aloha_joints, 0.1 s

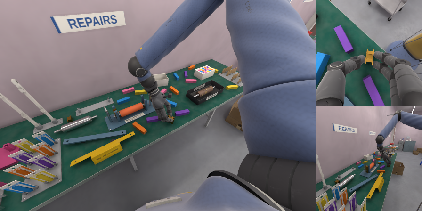R joints 121 24 -138 122 -71 27 31, 540 -264 807, -34 -36 -87, -77 64 4, 20, tips 0 -22 176, 15 22 178, -15 19 178. Torso joints 552. Base. Camera 132 -34 1370, 66 -26 -71, -36 -93 0
[2.119, 0.410, -2.417, 2.131, -1.243, 0.470, 0.538, 0.13, 0.000, -0.022, 0.176, 0.015, 0.022, 0.178, -0.015, 0.019, 0.178, 0.552, 0.000, 0.000, 0.000]

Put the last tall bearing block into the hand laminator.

[2.120, 0.411, -2.417, 2.131, -1.242, 0.470, 0.537, 0.03, 0.000, -0.019, 0.176, 0.015, 0.019, 0.177, -0.015, 0.016, 0.178, 0.552, 0.000, 0.000, 0.000]
